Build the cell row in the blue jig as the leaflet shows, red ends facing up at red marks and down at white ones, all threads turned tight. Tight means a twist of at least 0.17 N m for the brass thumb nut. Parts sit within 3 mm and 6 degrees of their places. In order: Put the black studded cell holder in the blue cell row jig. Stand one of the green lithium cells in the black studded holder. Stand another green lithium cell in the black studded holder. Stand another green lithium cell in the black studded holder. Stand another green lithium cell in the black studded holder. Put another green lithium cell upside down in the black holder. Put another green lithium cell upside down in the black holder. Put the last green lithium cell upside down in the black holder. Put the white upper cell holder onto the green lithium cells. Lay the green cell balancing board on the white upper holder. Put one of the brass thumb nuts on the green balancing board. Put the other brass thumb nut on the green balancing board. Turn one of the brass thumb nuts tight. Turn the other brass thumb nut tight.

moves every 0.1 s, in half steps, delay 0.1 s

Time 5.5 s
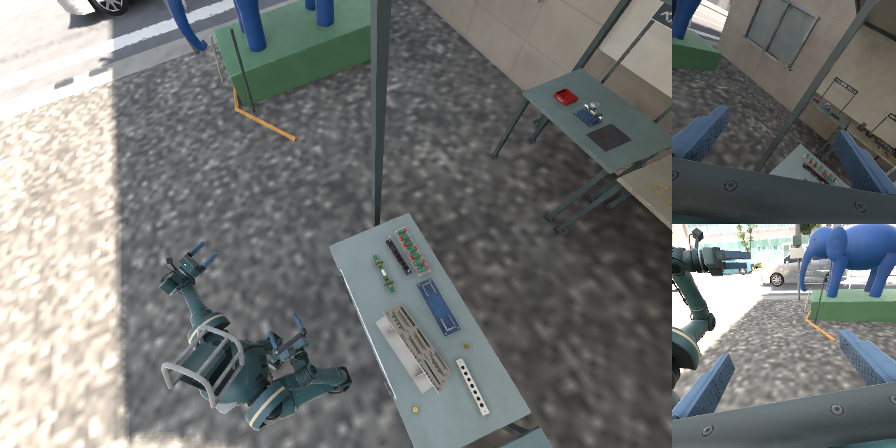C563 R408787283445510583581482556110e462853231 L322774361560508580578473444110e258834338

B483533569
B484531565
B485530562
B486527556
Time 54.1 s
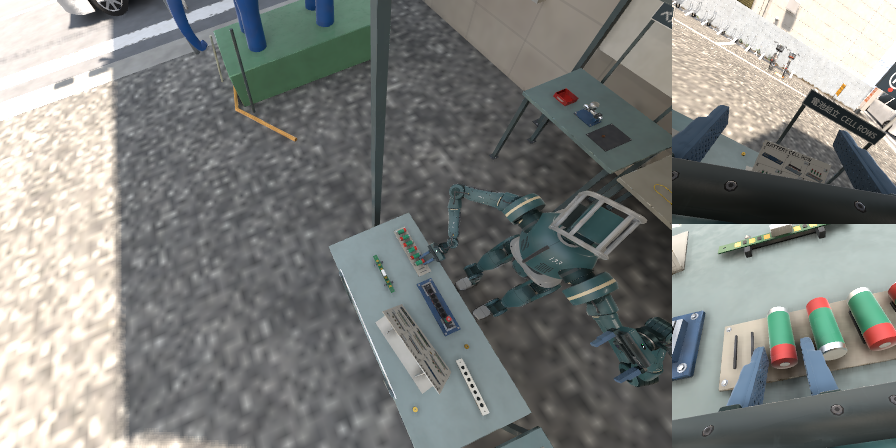C563 R585928383423556469463501593031e636852459 L686773242410508457456473586110e753834233

hold
hold
hold
R500476500498502496500
R502452499497504493500
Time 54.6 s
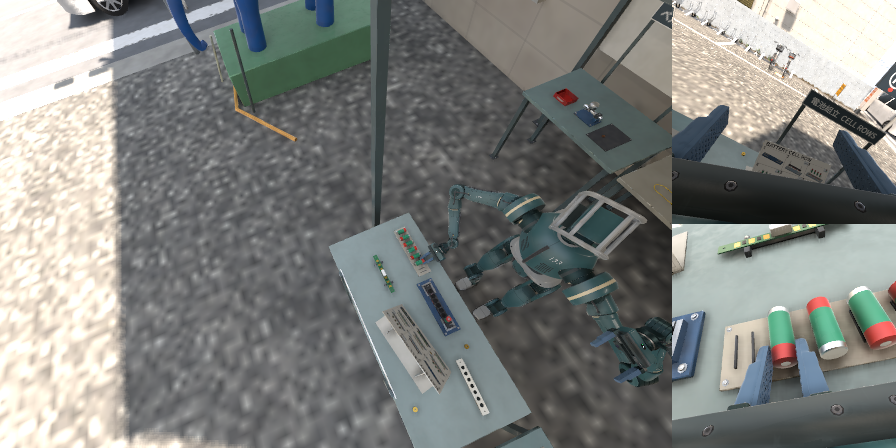C563 R585928383423556470464501593025e636852459 L686773242410508457456473586110e753834233

R510444493494512485500
R521448489490518476500
R528452479488522472500
R531458476487522471500
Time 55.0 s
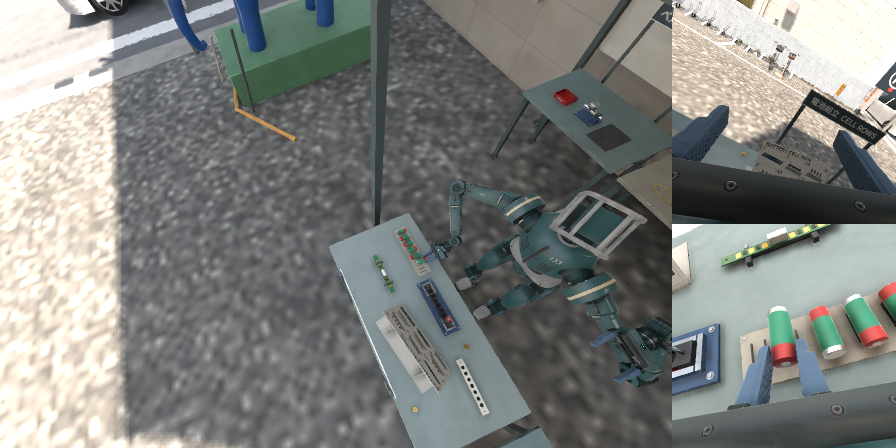C563 R589916381428565473474510596025e635845462 L686773242410508457456473586110e753834233

R534462468487522471500
R533462466487522471500e478482479
R534464462487522471500
R532470458488522472500
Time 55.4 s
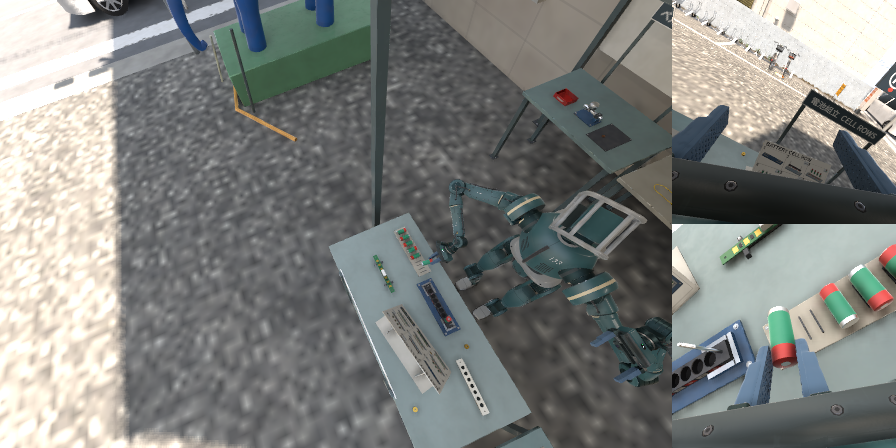C563 R595909376438575477491522597025e632842459 L686773242410508457456473586110e753834233

R531472454488524472500
R530474453487522471500
R526476448486522471500
R525478446486522471500
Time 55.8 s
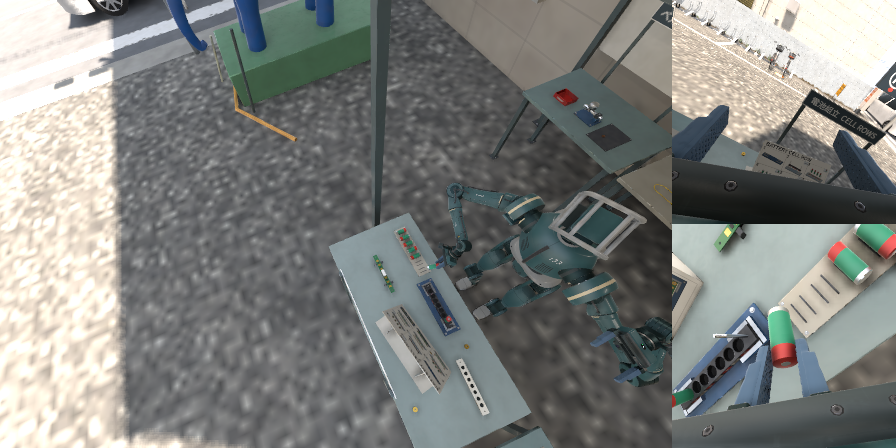C563 R602903366452585479513530594025e627841452 L686773242410508457456473586110e753834233

R521482443487522471500
R516484441487522471500
R513488438487522471500
R511492439488522472500
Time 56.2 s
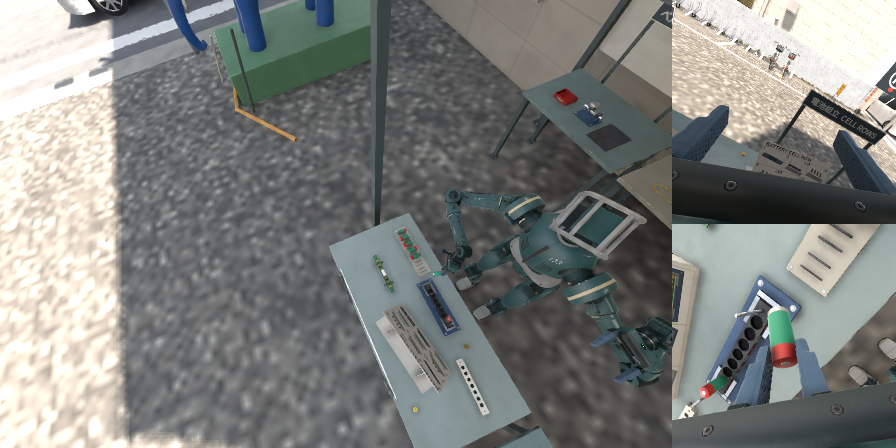C563 R606899354468592477535534587025e623842442 L686773242410508457456473586110e753834233

R508496438486522473500
R506498437486522473500
R501502436487522471500
R497506436487522471500
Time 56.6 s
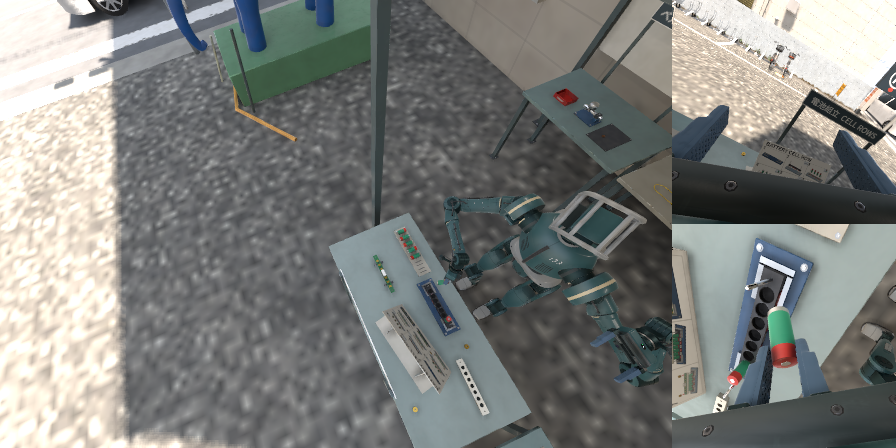C563 R608898341484595472555532577025e620845432 L686773242410508457456473586110e753834233

R495508437486522471500
R494510440486522473500
R490514441488522472500e501516456
R488518440487522471500
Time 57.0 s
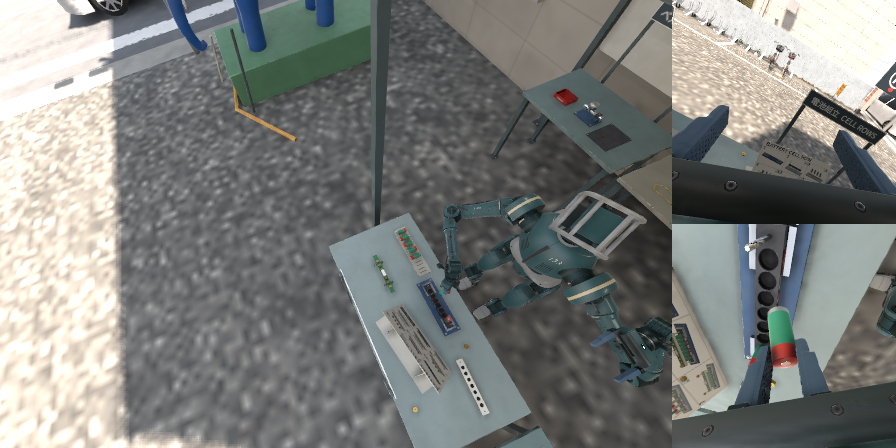C563 R607900328500593465573525564025e620850422 L686773242410508457456473586110e753834233

R485522443486524471500
R484526448486524471500
R484530452488522472500
R485532461489520474500
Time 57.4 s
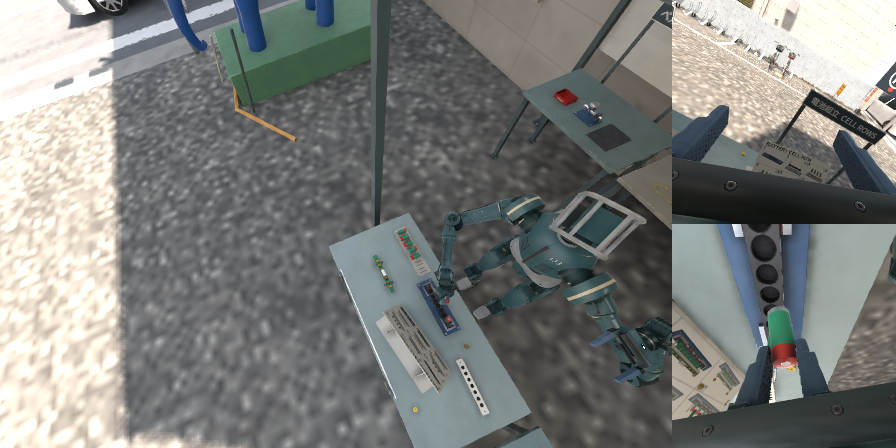C563 R604904316513588455587512548025e621855412 L686773242410508457456473586110e753834233

R491530473491516480500
R495526487495512487500
R498514494496506495500
hold
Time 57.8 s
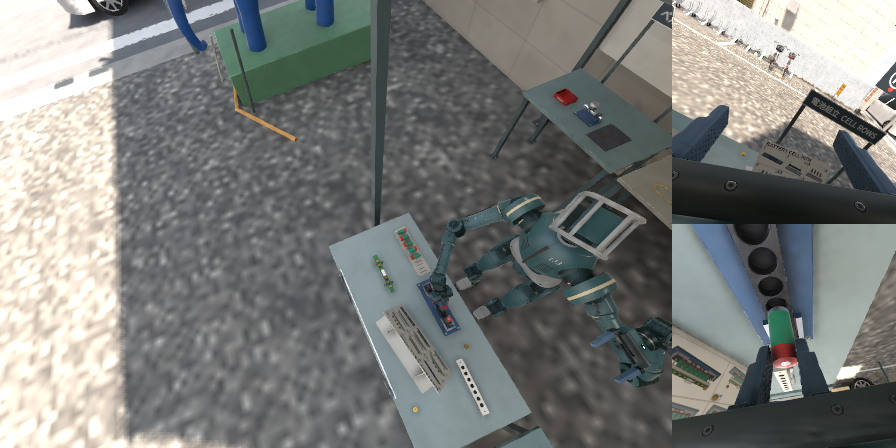C563 R602911309521582447593500537025e624860406 L686773242410508457456473586110e753834233

R500498500500500500500
hold
R500500500
R499504498
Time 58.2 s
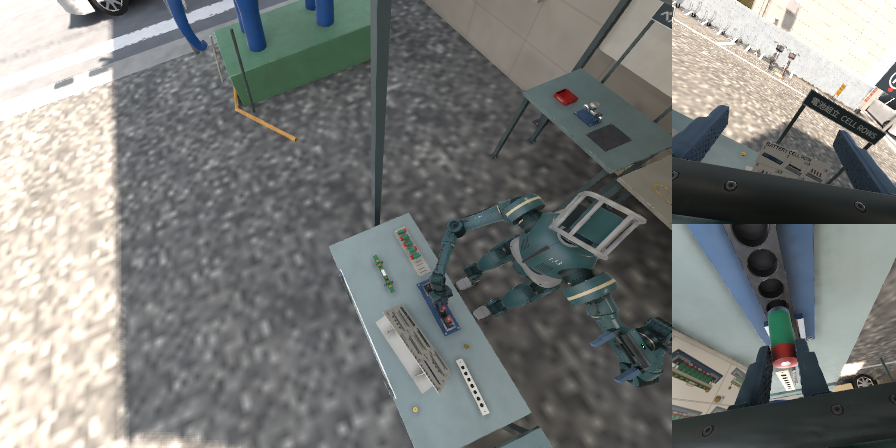C563 R602911309521582447593500537025e624860406 L686773242410508457456473586110e753834233

R501506497
R501508497502500499500
R500510500
R500512500
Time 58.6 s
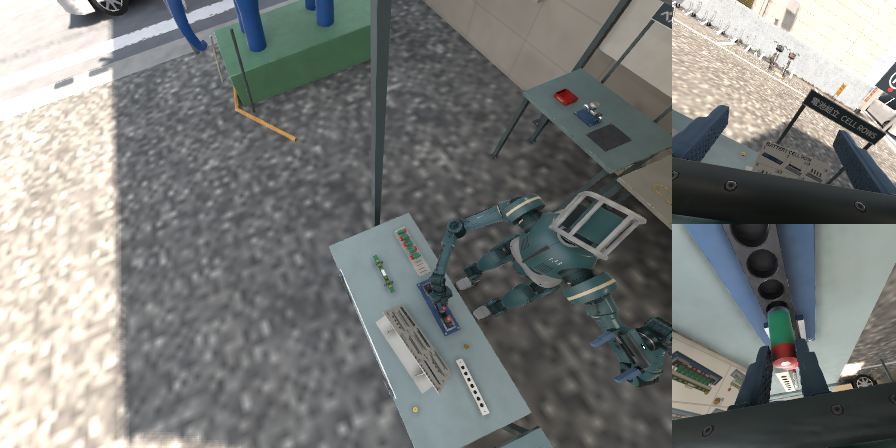C563 R602913309521582447593500537025e625861405 L686773242410508457456473586110e753834233

R500514500
R500516500
R500518500
R500512500
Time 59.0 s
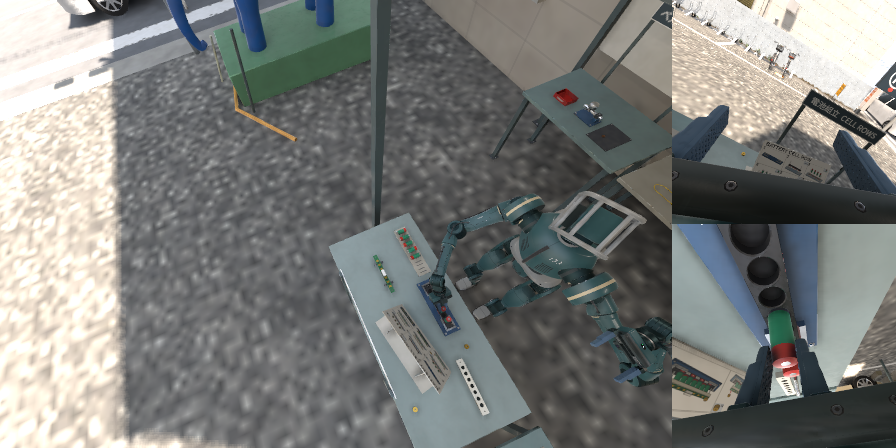C563 R602916309521582447593500537025e626862404 L686773242410508457456473586110e753834233

hold
hold
hold
R500502500500500500511
hold
